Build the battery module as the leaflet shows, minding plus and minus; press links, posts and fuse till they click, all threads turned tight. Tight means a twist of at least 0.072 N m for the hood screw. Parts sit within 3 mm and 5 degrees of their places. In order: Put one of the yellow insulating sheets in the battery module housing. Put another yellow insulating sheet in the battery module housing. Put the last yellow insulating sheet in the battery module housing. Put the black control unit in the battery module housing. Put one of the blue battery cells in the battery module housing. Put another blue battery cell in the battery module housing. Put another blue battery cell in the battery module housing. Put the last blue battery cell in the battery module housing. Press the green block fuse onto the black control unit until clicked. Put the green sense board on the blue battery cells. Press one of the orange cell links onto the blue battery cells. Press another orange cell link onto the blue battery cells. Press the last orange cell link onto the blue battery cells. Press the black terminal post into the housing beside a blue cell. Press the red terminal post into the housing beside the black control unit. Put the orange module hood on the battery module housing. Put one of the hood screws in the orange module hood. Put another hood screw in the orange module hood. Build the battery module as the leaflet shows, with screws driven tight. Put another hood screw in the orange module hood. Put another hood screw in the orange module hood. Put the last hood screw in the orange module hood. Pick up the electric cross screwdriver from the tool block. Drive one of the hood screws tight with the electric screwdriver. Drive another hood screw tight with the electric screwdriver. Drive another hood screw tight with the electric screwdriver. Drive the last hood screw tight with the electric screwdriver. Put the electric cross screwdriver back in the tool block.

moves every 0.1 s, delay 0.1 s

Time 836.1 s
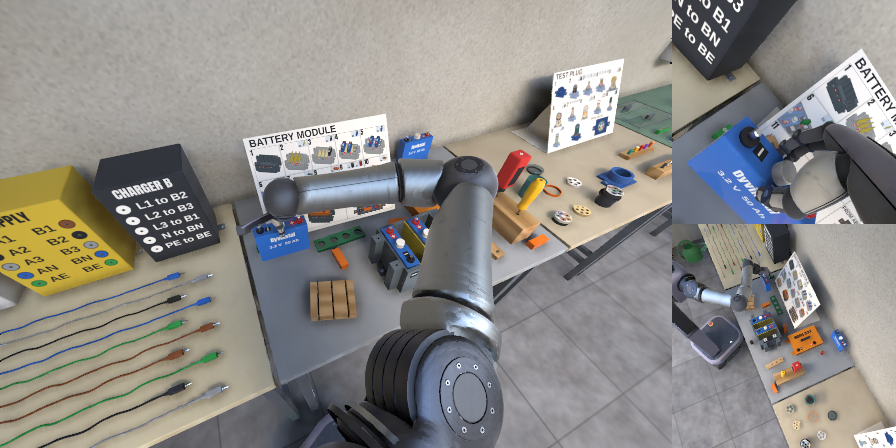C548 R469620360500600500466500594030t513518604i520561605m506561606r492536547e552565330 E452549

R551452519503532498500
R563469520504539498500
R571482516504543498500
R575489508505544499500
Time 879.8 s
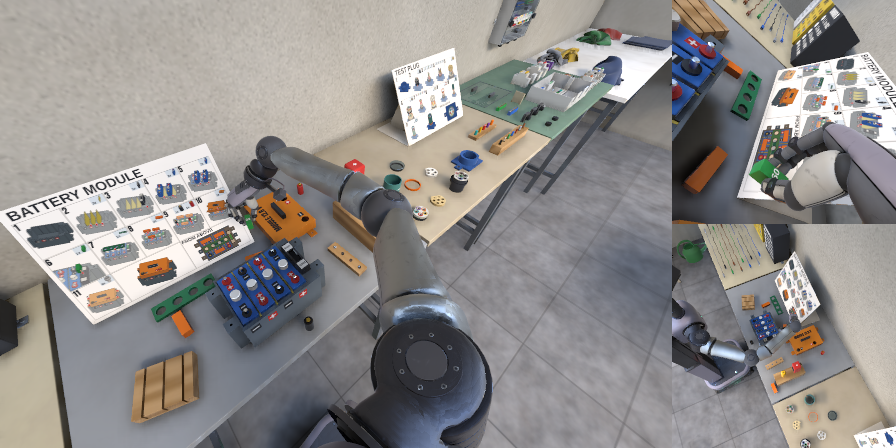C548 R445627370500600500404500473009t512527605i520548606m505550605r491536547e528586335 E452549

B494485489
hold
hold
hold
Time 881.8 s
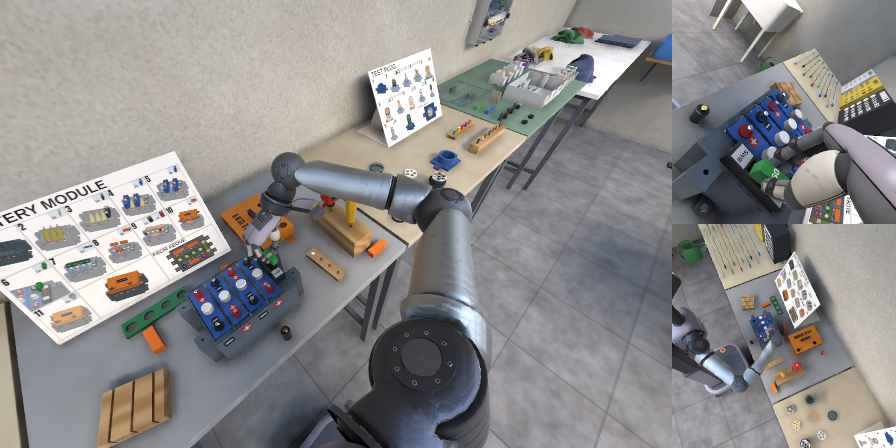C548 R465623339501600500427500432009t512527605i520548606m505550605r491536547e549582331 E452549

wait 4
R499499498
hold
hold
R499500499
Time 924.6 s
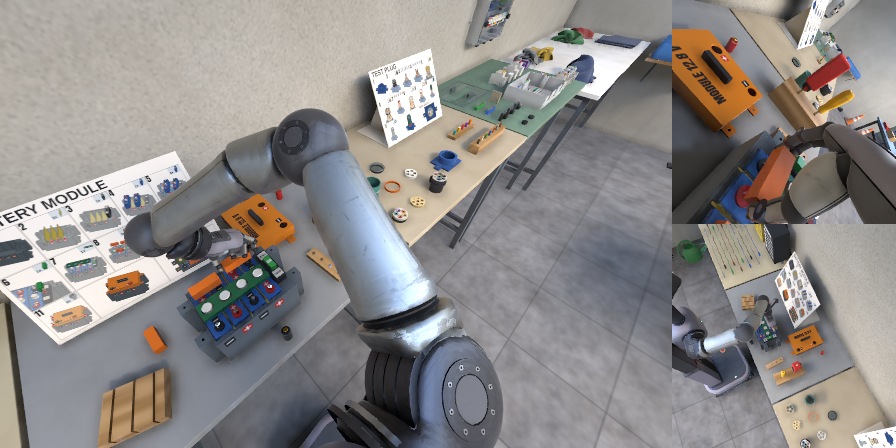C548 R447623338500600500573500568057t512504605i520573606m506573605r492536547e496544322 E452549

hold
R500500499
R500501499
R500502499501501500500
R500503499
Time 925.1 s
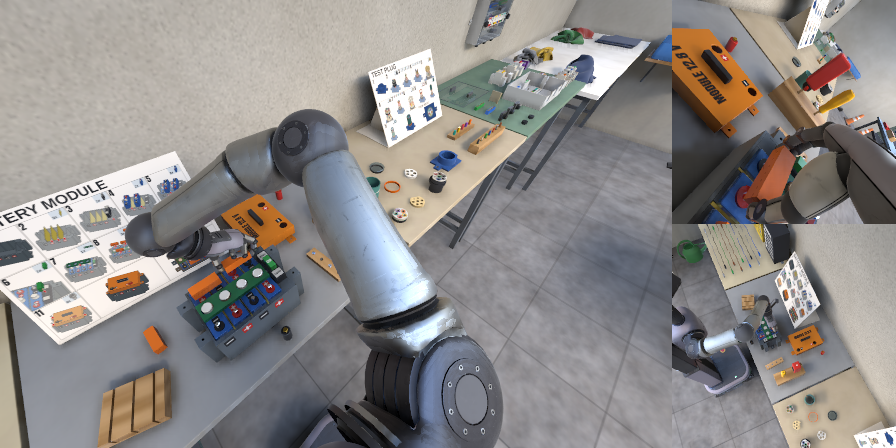C548 R447624338500600500573500568057t512504605i520573606m506573605r492536547e495544322 E452549

R500503499
R500504499500501500500
R500504499
R500504499
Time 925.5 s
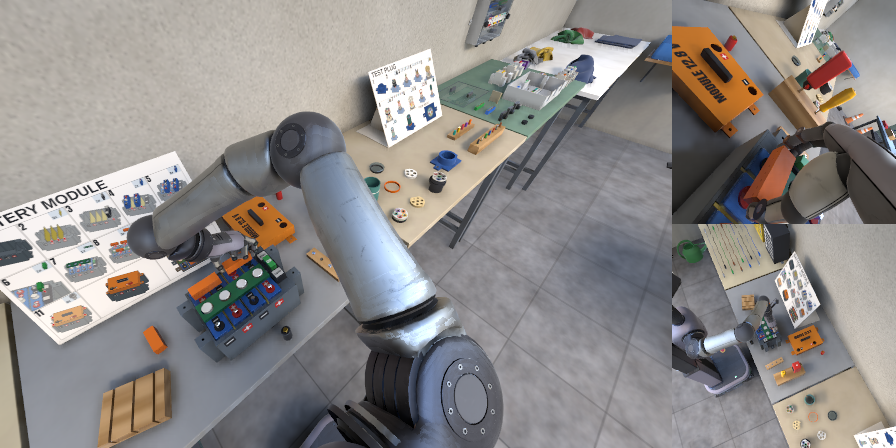C548 R447625338500600500574500567057t512504605i520573606m506573605r492536547e495545322 E452549

R500504499
R499504499
R500505499
R500505499
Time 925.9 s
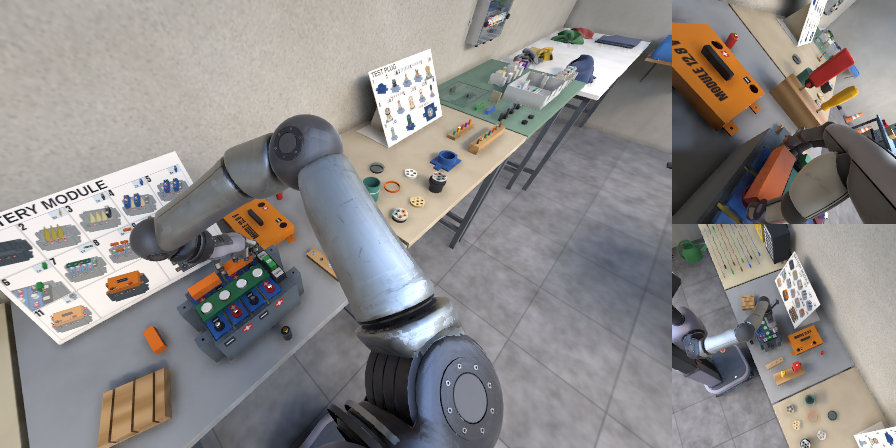C548 R447627338500600500574500567057t512503605i520573606m506573605r492536547e494545322 E452549

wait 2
R500501499t502523498r499501500
R500502499t503536494i499482498m499483497
R500503499t504544489i499478496m499479495
R500504499i499477496
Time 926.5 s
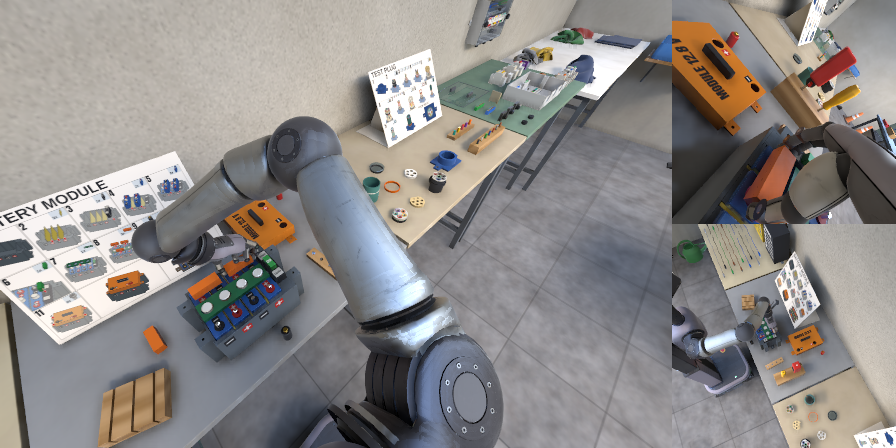C548 R447628338500600500574500567056t512504605i520572605m505572605r491536547e493546322 E452549

R500506499t504545488m499479494
R500507499
R500508499
R500509499
R500511499
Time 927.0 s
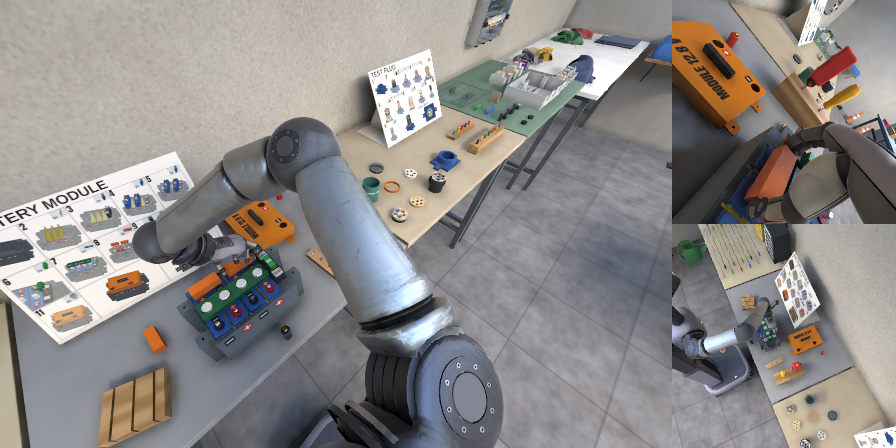C548 R446629339500600501574500567055t512504605i520572605m505572605r491536547e493546323 E452549

R500512499
R500513499
R500513499
R500514500
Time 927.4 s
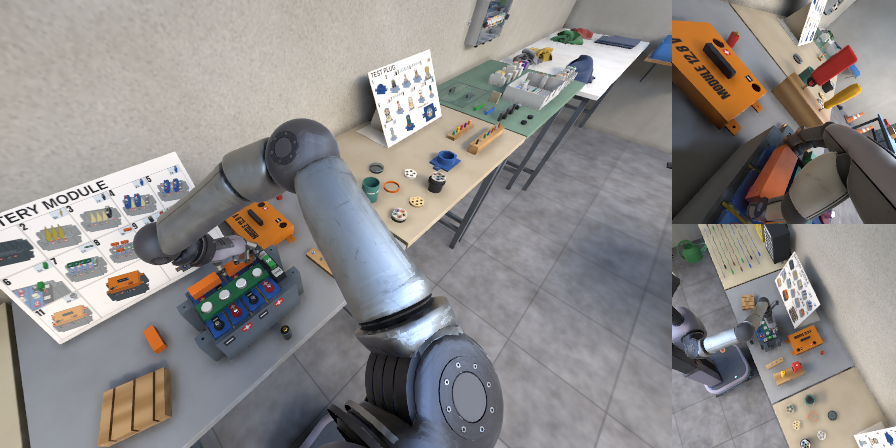C548 R446629339500600501574500567055t512504605i520572605m505572604r491536547e492547323 E452549

R500515500
R500517500e498511504
hold
R498501502500500500500
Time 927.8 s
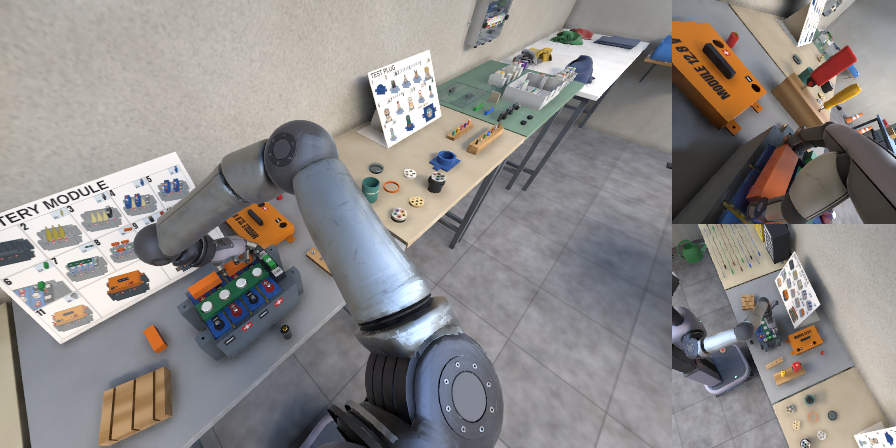C548 R446630339500600502574499567055t512504605i520572605m505572604r491536547e492547323 E452549

hold
hold
hold
hold
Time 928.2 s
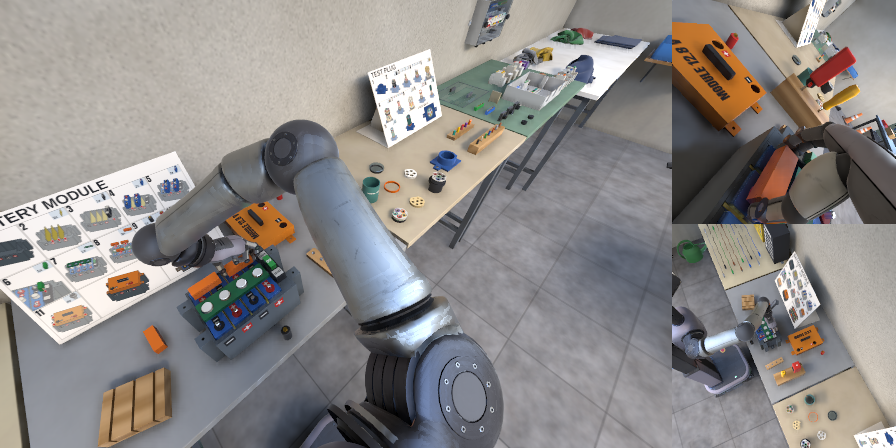C548 R446629339500600502574498567056t511504605i520572605m504572604r491536547e492547323 E452549

hold
R499499501
R499497501
hold
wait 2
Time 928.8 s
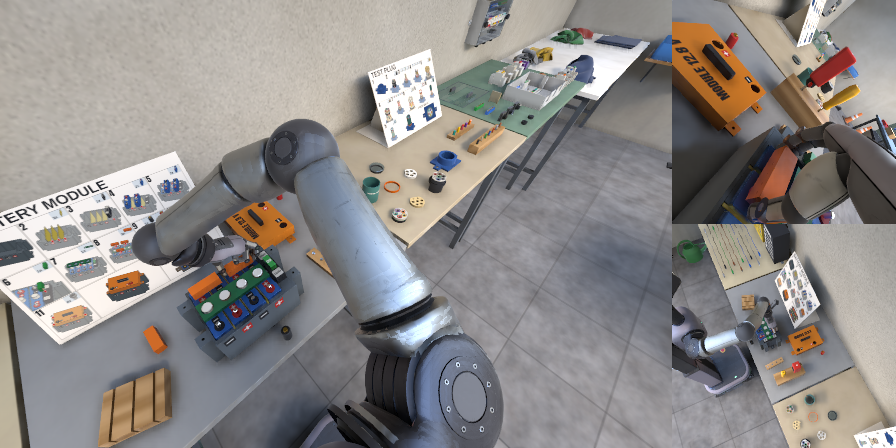C548 R446629338500600502574499567056t511504605i520572605m504572604r491536547e493547322 E452549

R499497501
R499496501
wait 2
R499497501
R499498501t504535494i499482498m501484497
Rt501512500i500494500m500494500
Rt500499500i500501500m500501500
Rt500498500i500502500m499502500
Rt500498500i500504500m500503500
R499499500t501497500i500504500m500504500
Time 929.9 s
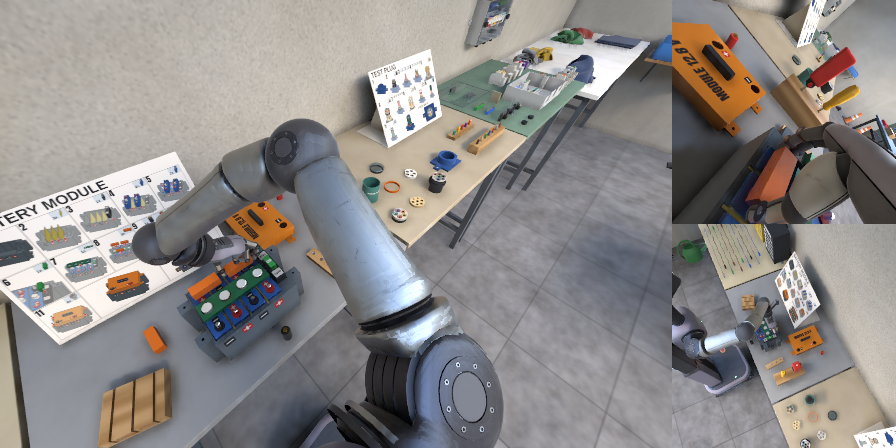C548 R446629339500600502574499567060t511501604i520573605m504573604r491536547e493547322 E452549

Rt501493499i500508500m501510500r500499504
Rt501496500i500504500m501512501r501498505
Rt501499500m502513501r501498505
Rt501502500m502513500r500499505
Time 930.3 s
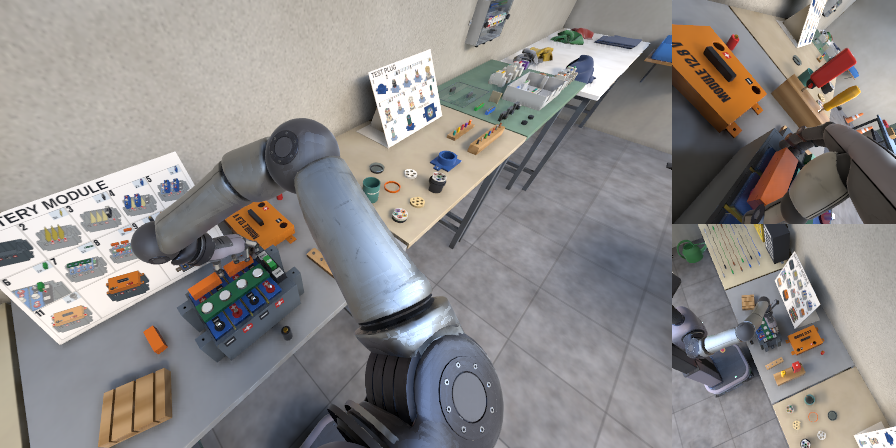C548 R446629339500600502574499567070t512496604i520580605m504577605r491535550e493547322 E452549

Rm502513499r500499504
Rt500501500m502514499
hold
Rm502515498
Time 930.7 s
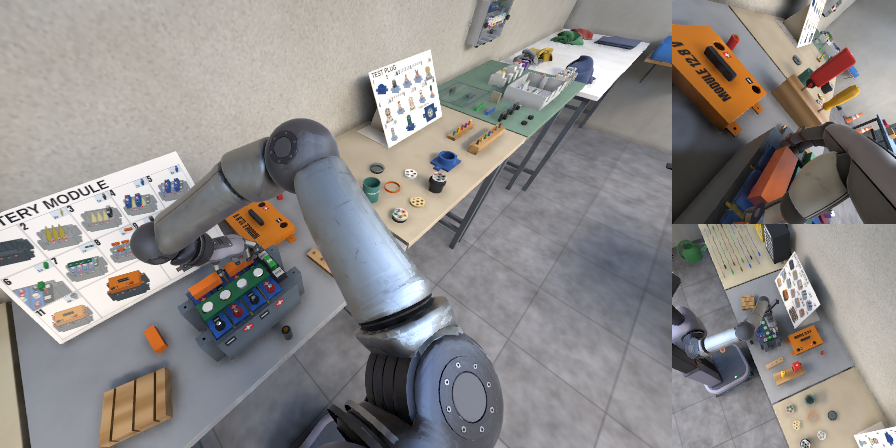C548 R446629339500600502574499567068t513499604i520580605m505579606r492534555e493547323 E452549

Rm502516498
hold
Rm502517497
Rt500499500
Rm502518497
Rm502518496
Rm502519496
Rt500498500
Rm502520496
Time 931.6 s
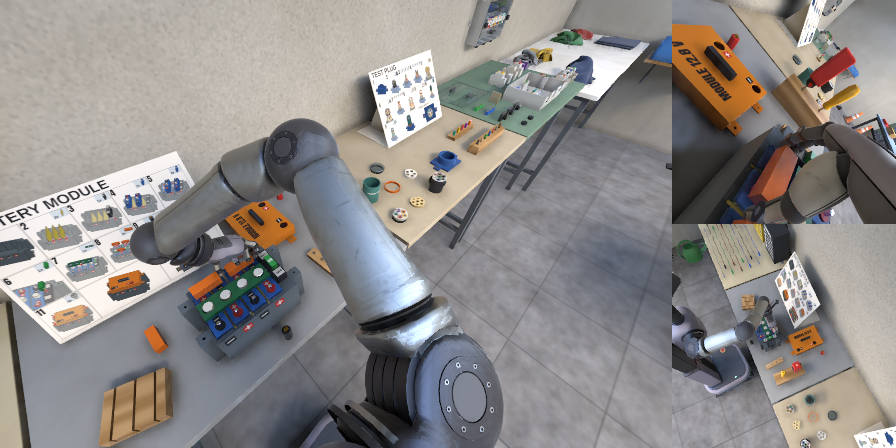C548 R446629338500600502575499567068t513500605i520580605m505580605r492534555e493547323 E452549

hold
Rt500497499m502521496
R503499503
R503489503m502522496
R502478502500499500500m502522495
R499470500500495500500t500496499
R494471494500491500500t500499500i500501500m499498500
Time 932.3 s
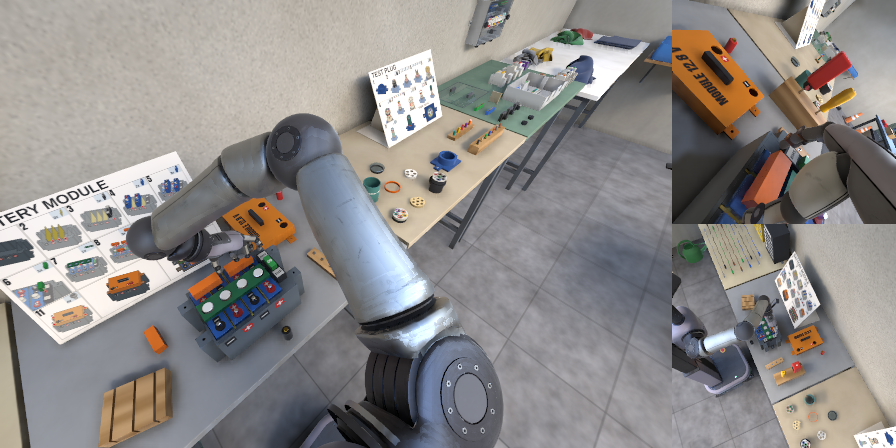C548 R446625339500600502574499567079t513498604i520580605m507599602r492534555e494545322 E452549

R484479487500483499500t500501500m498486503
R476488481500476499500t500501501m498485504
R466498474500466499500i500501500m499490502e488497491
R460503469499459500500t500499500i500501500m500493501e486499490
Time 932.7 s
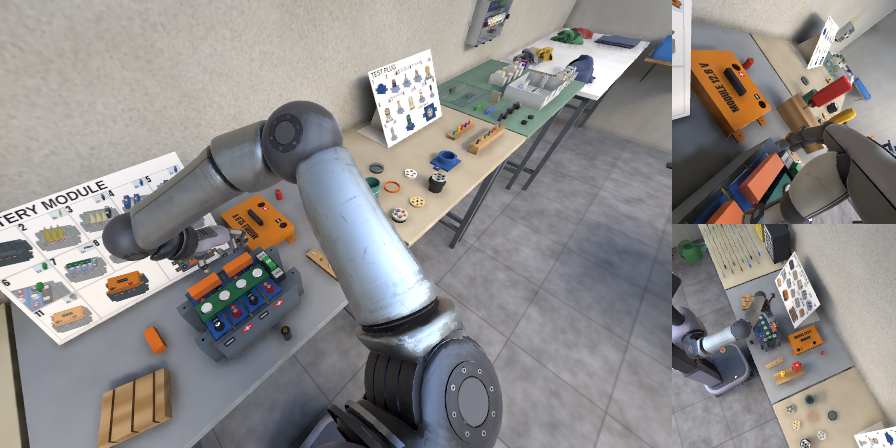C548 R442618336500600501563499578075t513497604i520581605m505589604r492534555e494540319 E452549

R455505466499454500500i500501500e485501490
R453506465499451500500i500501500e485502490
R452506464500451500500e486504492
R453507464500451500500t500499500i500501500m500501500
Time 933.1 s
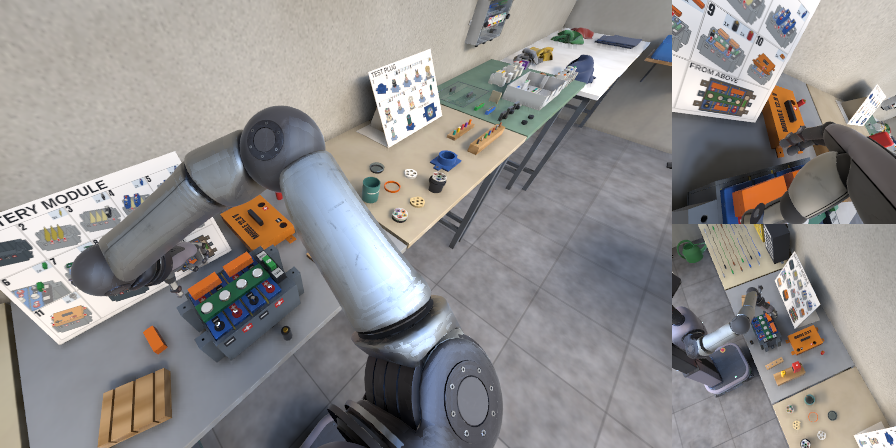C548 R425620324500600500510500600073t513497604i520582605m505582605r492534555e489540316 E452549

R454509465499452500500m500501500
R456513467499454500500t500499500i500501500
R461522471499459501500e485518498
R466533475499465501500e484525500
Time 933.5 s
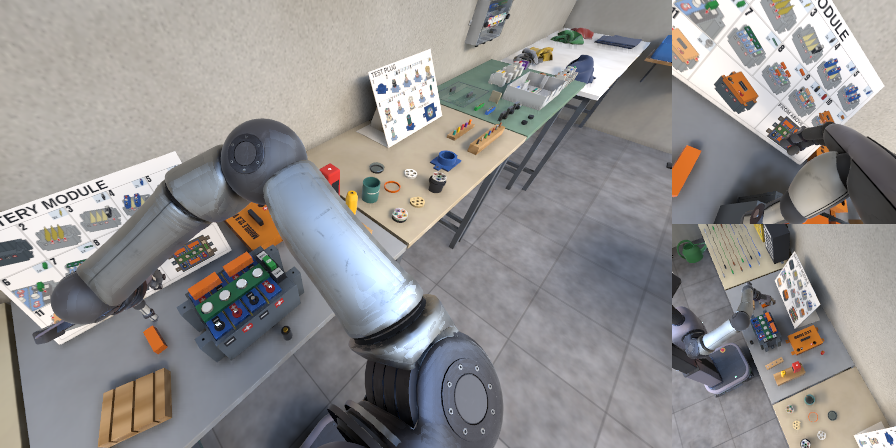C548 R410623313501600500456500590075t513496604i520583605m505583605r492534555e484542313 E452549

R474545481499472501500e482531500
R481553485499480501500e481536499
R489553490500487501500
R494546494
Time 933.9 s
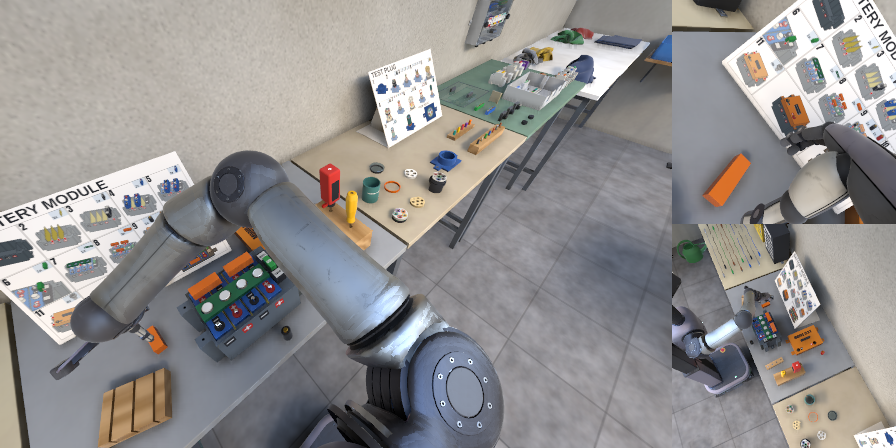C548 R401638306501600500430501571075t512495604i520583605m505583605r492534555e478551313 E452549

R498530498
hold
R500504499500500500500
hold
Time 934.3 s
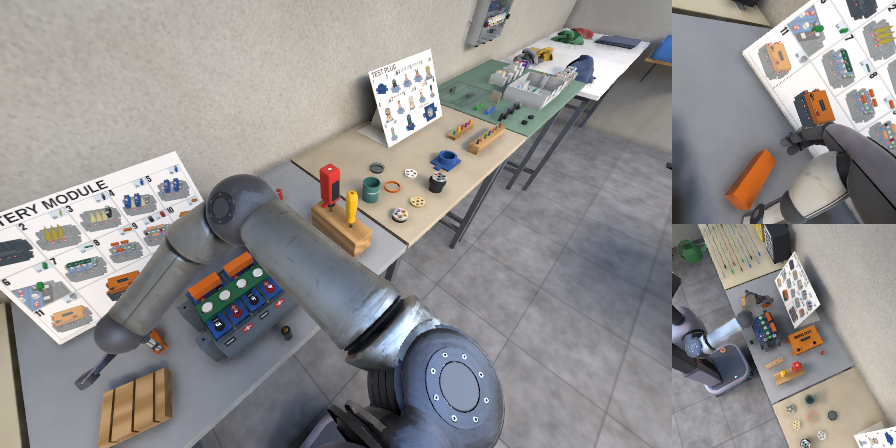C548 R400648305500600500427500569075t512495604i520583605m505583605r492534555e474559312 E452549

hold
hold
R499507498
R497515497
R497521497
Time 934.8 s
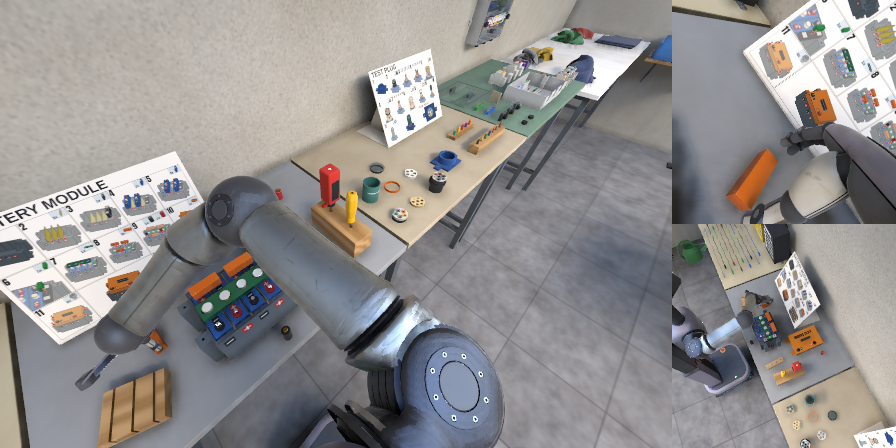C548 R400650305500600500427500569075t512495604i520583605m505583605r492534555e474560312 E452549

R498520497
R499513499
hold
hold
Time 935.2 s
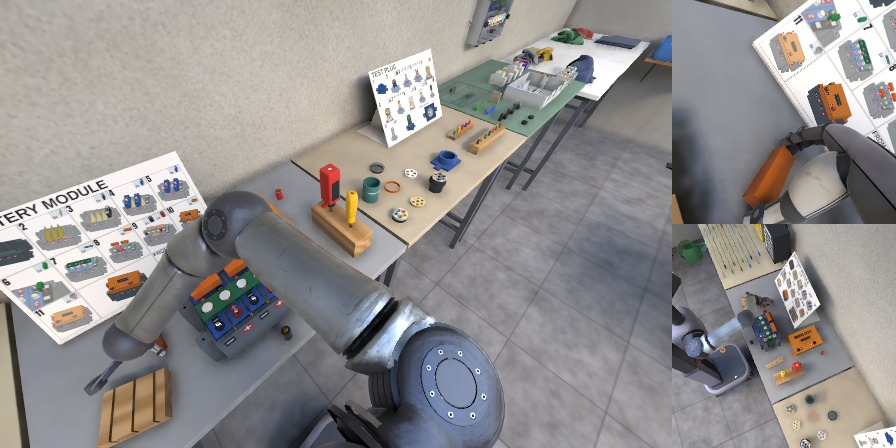C548 R399656305501600500427501569075t512495604i520583605m505583605r492534555e472564310 E452549

Rt500505500i500495500m500496500
Rt500506500i500494500m500495500
Rm500495500
Rt500506500i500495500m500495500
Rt500506500i500495500m500495500
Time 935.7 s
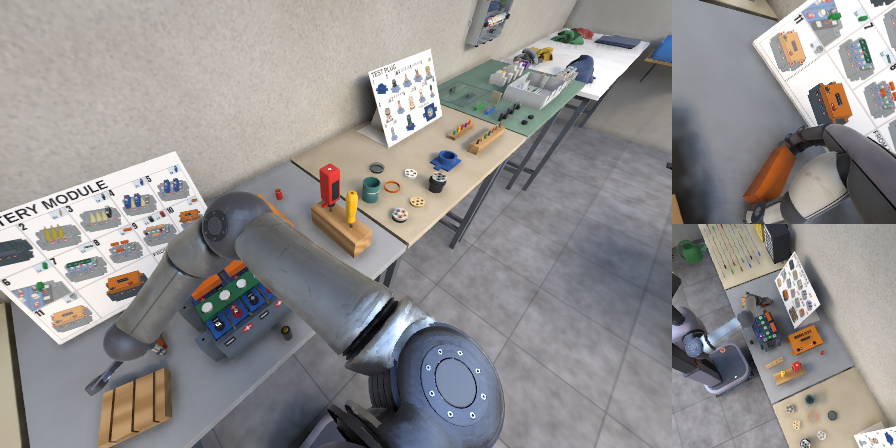C548 R399656305500600500427500569065t513501604i520578605m505579605r492534555e472565310 E452549

Rt500506500i500494500m500495500
Rt500501500i500499500m500495500
Rt500508500i500496500m500497500
Rt501517499i499493500m500494499r500500498
Rt501524498i499490500m500491499
Ri499490500r500500497
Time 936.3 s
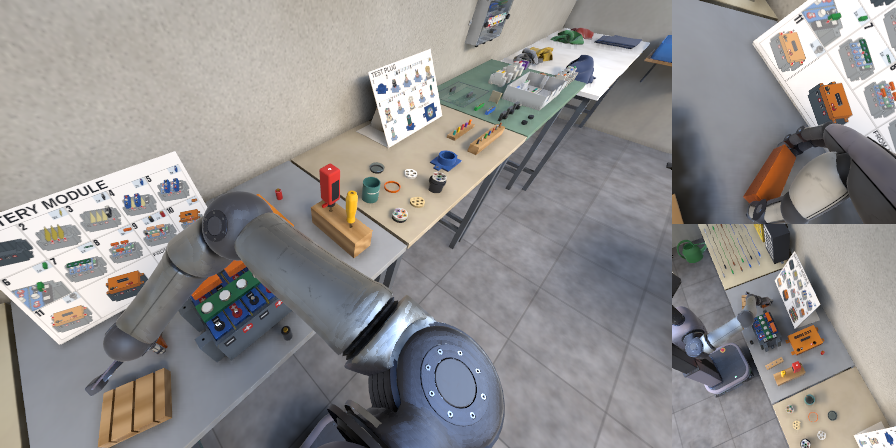C548 R399656305500600500427500569058t513504604i520574605m505575605r492534555e472565310 E452549

Rt501523498i499488500m500489499
Rr500500498
Rr500500498
hold
Rr500500498
hold
R501491499r500501498
R502476499
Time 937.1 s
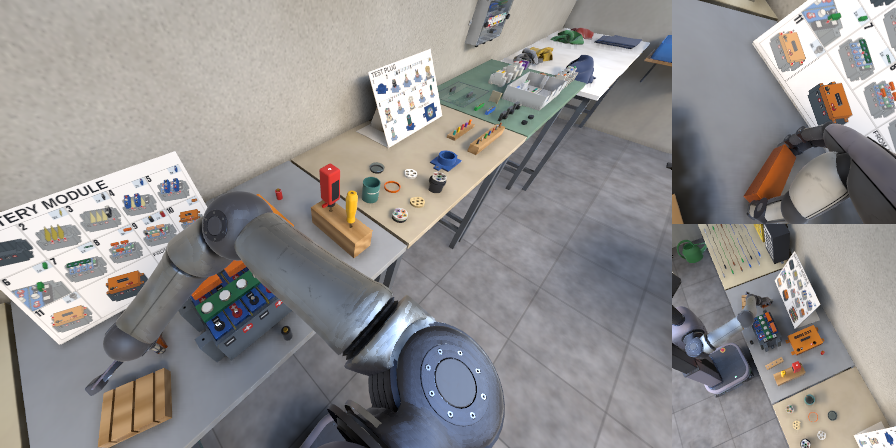C548 R399656305500600500427500569057t512505604i520574605m505574605r492534550e472565310 E452549

R505455500500497501500e515470509
R511438501500492500500r500501498e526458514
R522429503500484500500
R535430505500474500500
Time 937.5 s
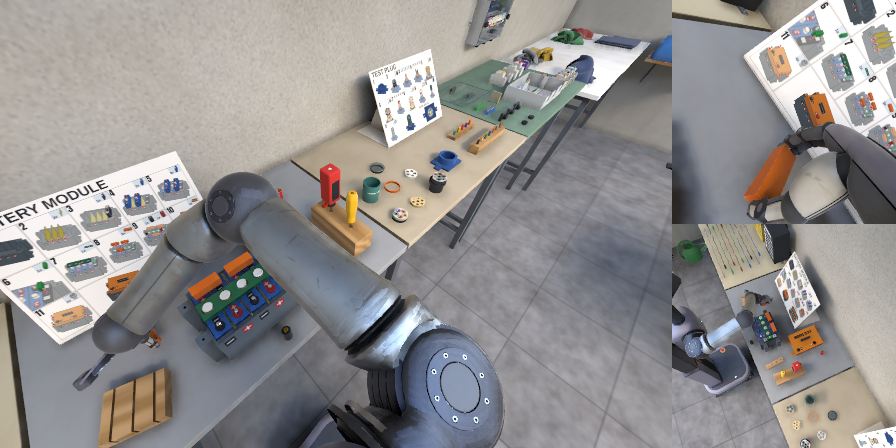C548 R401644305500600500425500566057t512505604i520574605m505574605r492535548e476556313 E452549

R547439506500464500500
R557453508500457500500
R560468508500454500500
R557481507499456500500
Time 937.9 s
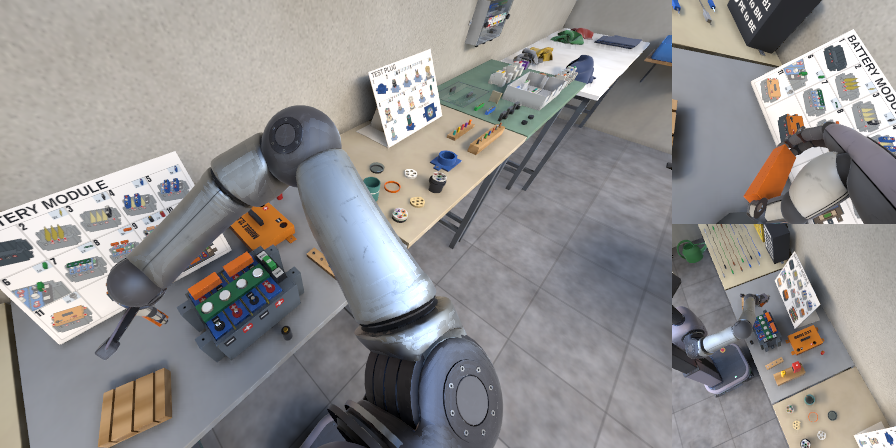C548 R411625307500600500409500542057t512505604i520574605m505574605r492535547e497540321 E452549

R551488506499459500500
R548491506500461501500
R549492507500461501500
R552495507500459500500
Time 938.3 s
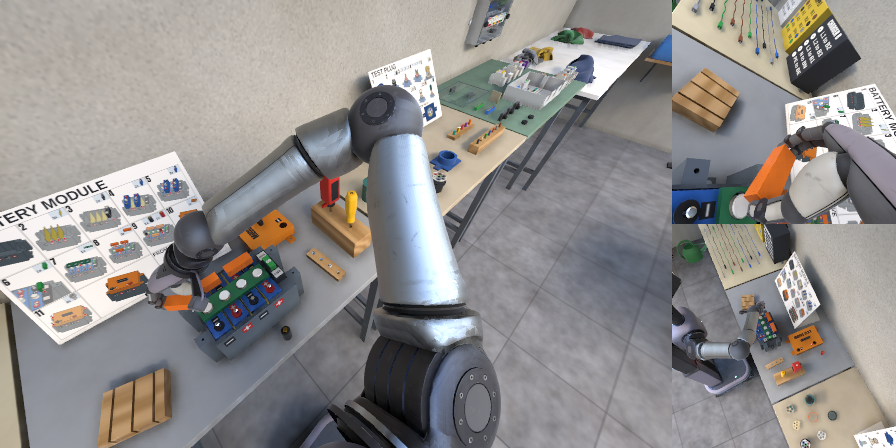C548 R432618310500600500401500488057t512505604i520574605m505574605r492535547e520541328 E452549

R556498508500456500500
R552505507499458500500
R538517505499469500500
R521523502499482499500
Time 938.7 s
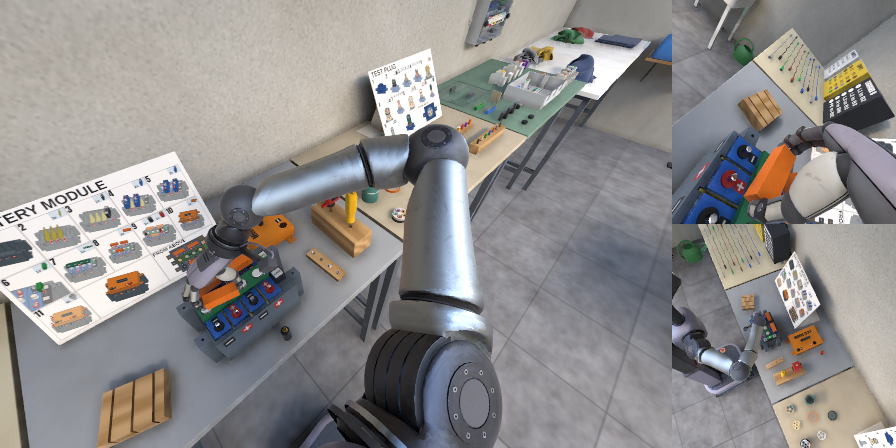C548 R447617312500600501414500449057t512505604i520574605m505574605r492535547e539555332 E452549

R508519500
hold
hold
hold
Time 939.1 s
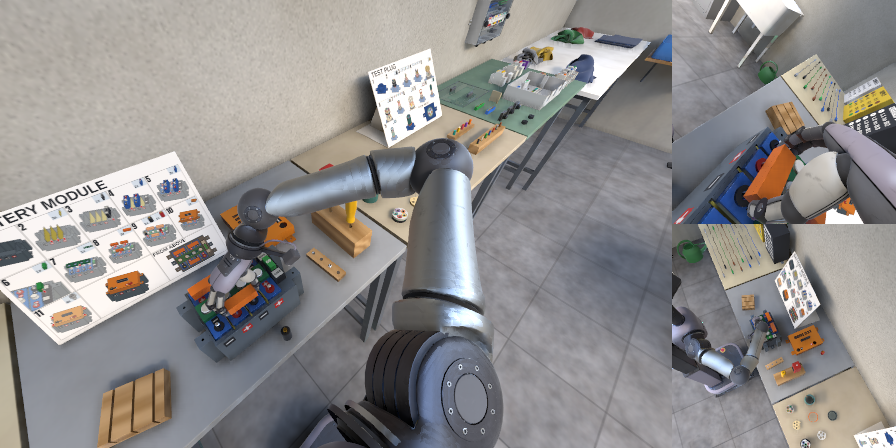C548 R455623313500600500427500432057t512505604i520574605m505574605r492535547e541560333 E452549

hold
R500501499501500500500
R500502499501500501500
R500503498502501501500
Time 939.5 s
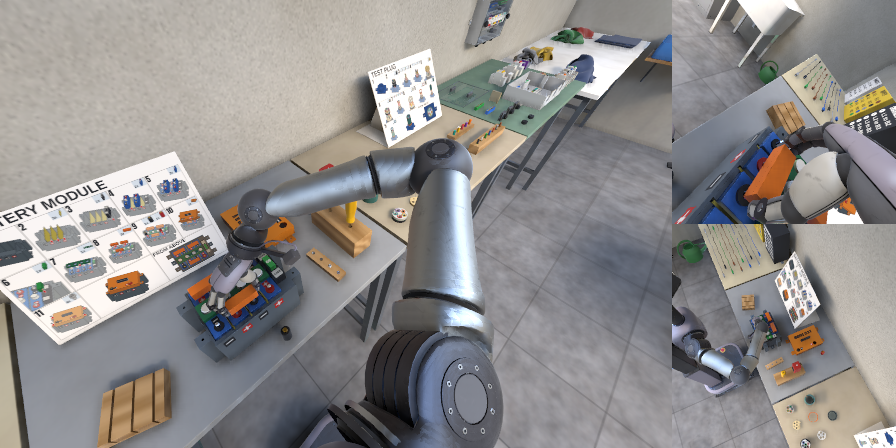C548 R455624314501600500427501432057t512505604i520574605m505574605r492535547e541560333 E452549

R501504498
R501504498
R500505499
R500505499
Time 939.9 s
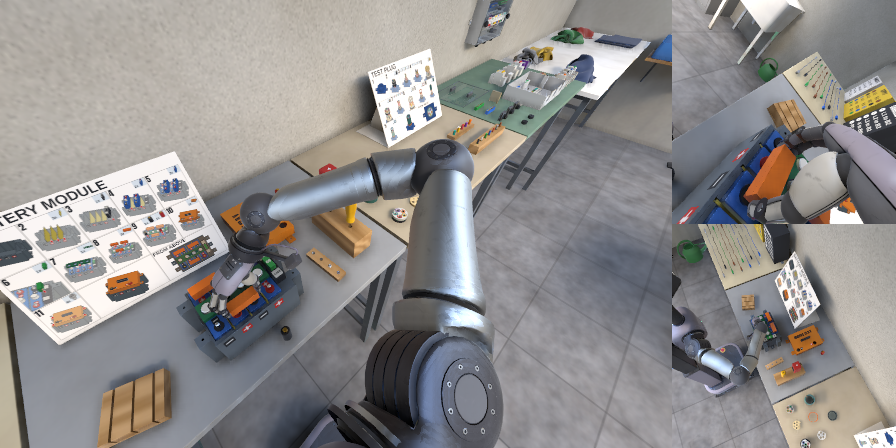C548 R455625313500600502426501432057t512505604i520574605m505574605r492535547e542560333 E452549

R499505499
R500505499
R500505499
R500505499
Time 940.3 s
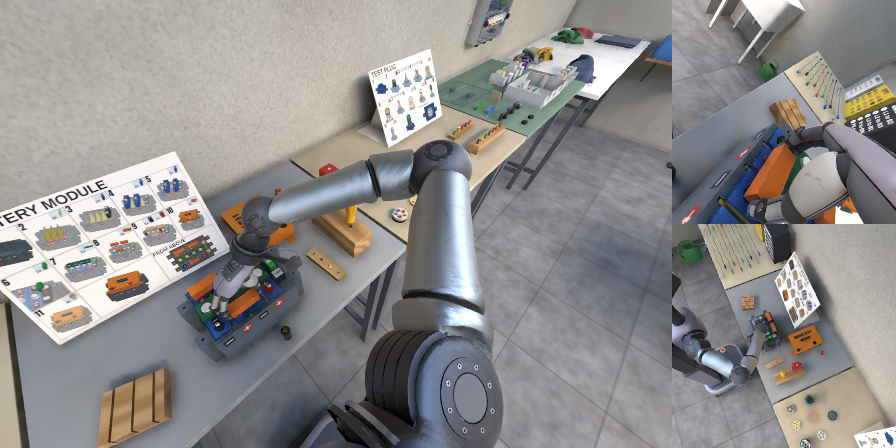C548 R455627313500600502427501432057t512505604i520574605m505574605r492535547e541560333 E452549

R500505499
R500504499500500501500
hold
hold
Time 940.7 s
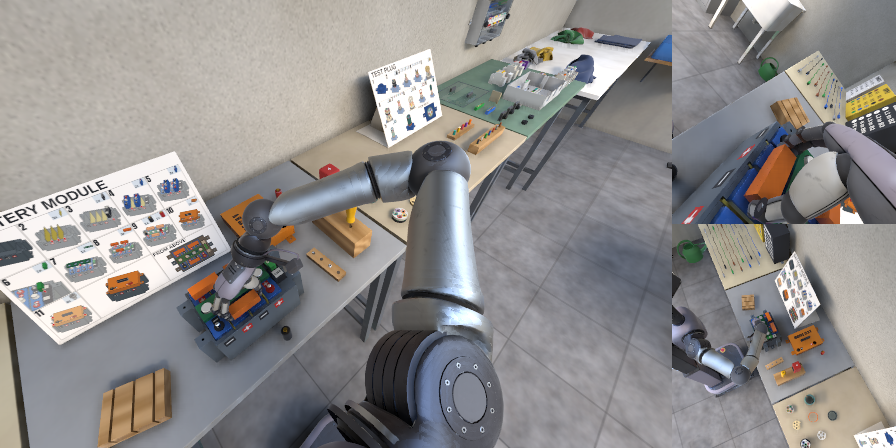C548 R455628314499600502426500432057t512505604i520574605m505575605r492535547e541561333 E452549

hold
Rt503531495i500483499m499484497r500501500
R500503499t504543488i499476497m499478495
R500504499t504544487
R500505499m499478495
R500507499i498476497
R500508499
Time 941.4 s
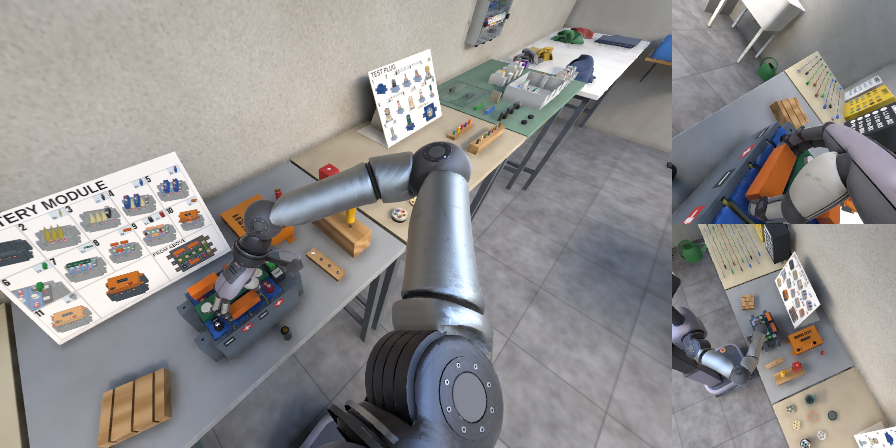C548 R455629314498600502426500432055t512506605i520574605m505574605r492536547e541561333 E452549

R500509500
R500510500
R500511500
R500512500
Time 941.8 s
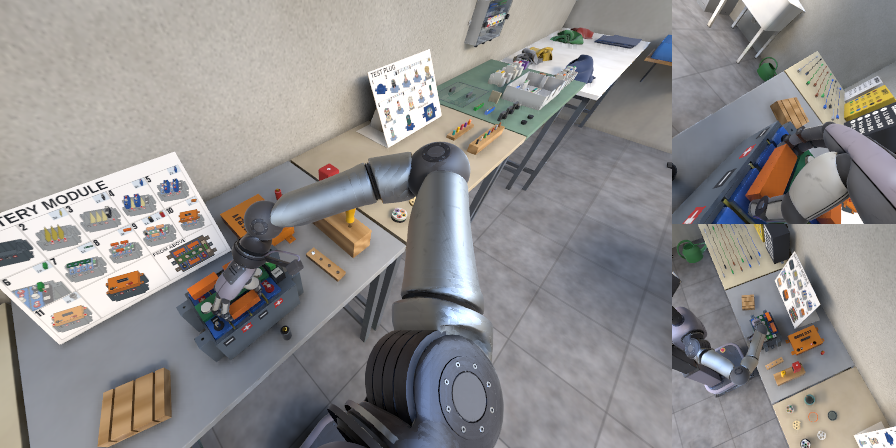C548 R455629314498600502427500432055t512506604i520574605m504574605r492536547e540561334 E452549

R500513500
R500514500
R500515500
R500516500
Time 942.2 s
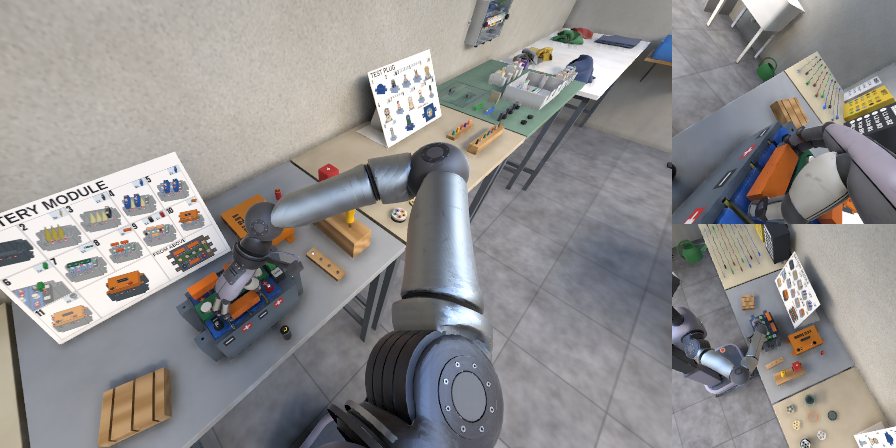C548 R455630314497600502427499432055t512505604i520573605m504573604r492536547e540562334 E452549

R500516500
hold
hold
R500509501
R500504501
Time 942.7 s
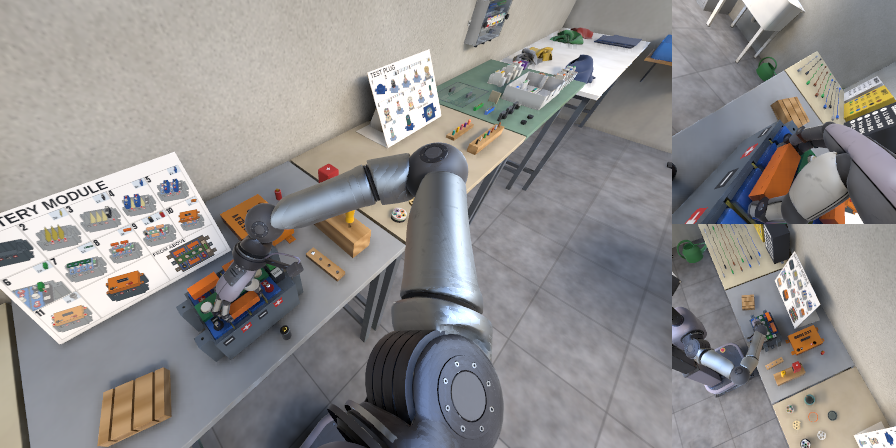C548 R454631314497600502426499432056t512505604i520573605m504573604r492536547e540562334 E452549

R500499501
R501495500
R501495500
hold
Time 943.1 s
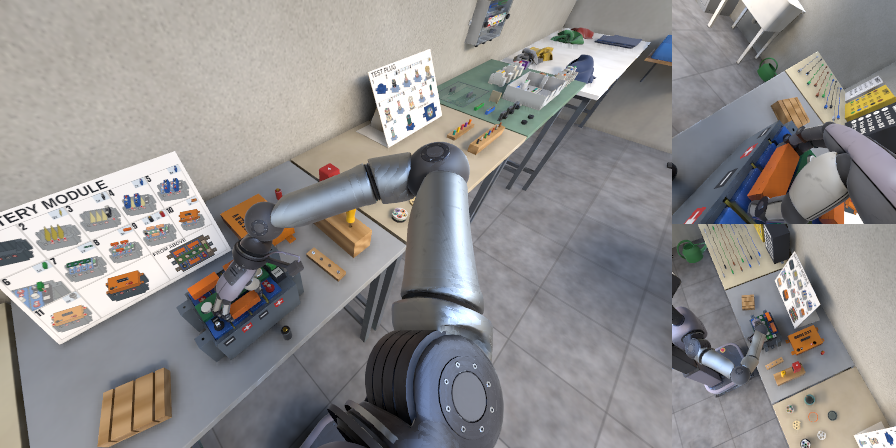C548 R455630313498600501427500432056t512505604i520574605m504574605r492536547e541561333 E452549

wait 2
R500498500
R500499500t502534493i499482499m501483497
Rt501512499i500494500m500494499
Rt500499500i500501500m500501500
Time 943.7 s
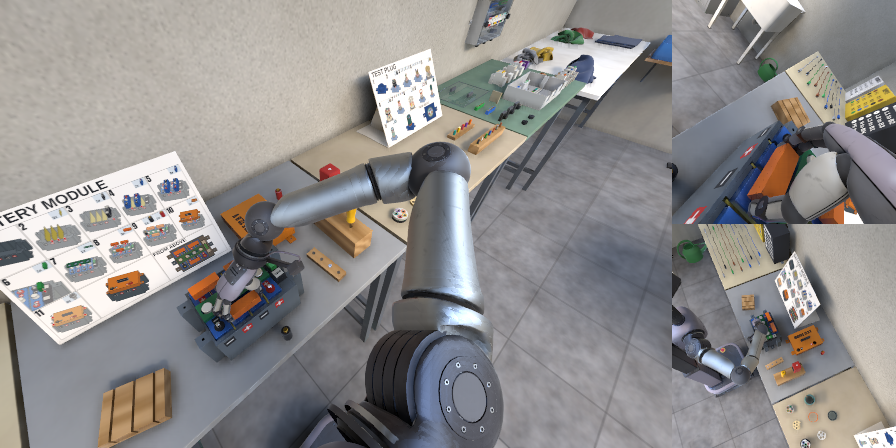C548 R456630313499600501427500432056t512506604i520574605m504574605r492536547e541561333 E452549

Rt500498500i500502500m499502500
Rt500497500i500503500m499502500
Rt500496499i500503500m500503500
Rt500491499i500509500m500509500r500499504
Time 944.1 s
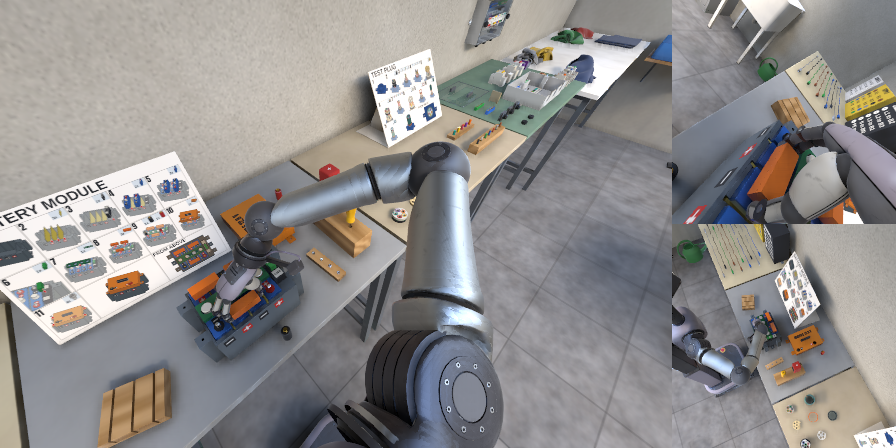C548 R456630314499600501427500432061t512503604i520577605m504577605r492536547e541561333 E452549

Rt500494500i500506500m501508500
Rt500497500i500501500m501503500r500499504
Rt500501501i500495500m501497500r500499504
Rm501495500r500499504
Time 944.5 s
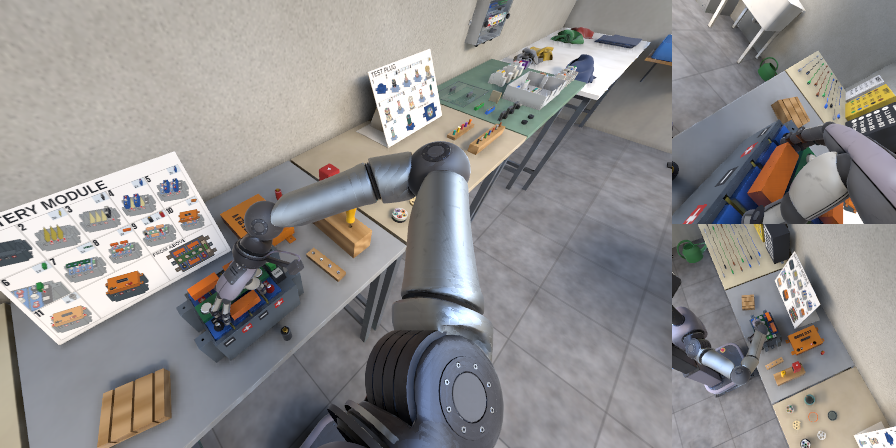C548 R456630314499600502427500432076t512496604i520584605m505585605r492535551e541561333 E452549

Rr500499504
Rt500501500
hold
hold
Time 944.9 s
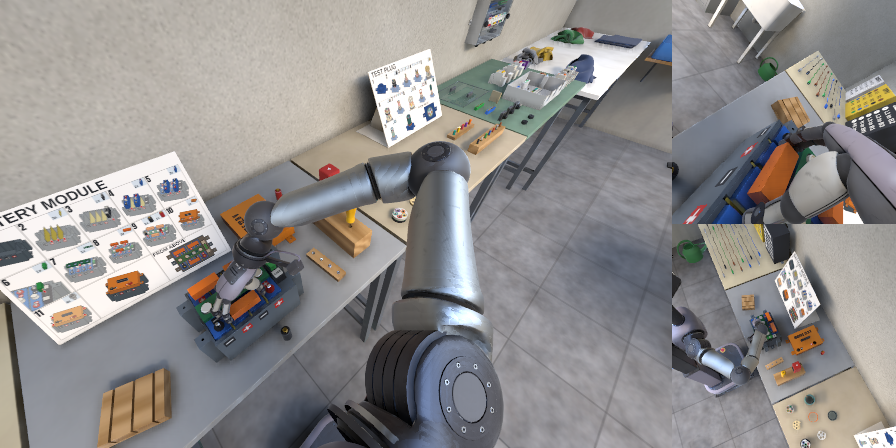C548 R456630314499600502427500432069t512498605i520580605m506580605r492534555e541561333 E452549

R500489499
R500479498t500501500m500499500
R502470498500499500500t500507501i500497500m500496500r500500499e509497497
R505470497500498500500t500503500r500499500
R511477496500495499500t500509500i499496500m500496500r500500499
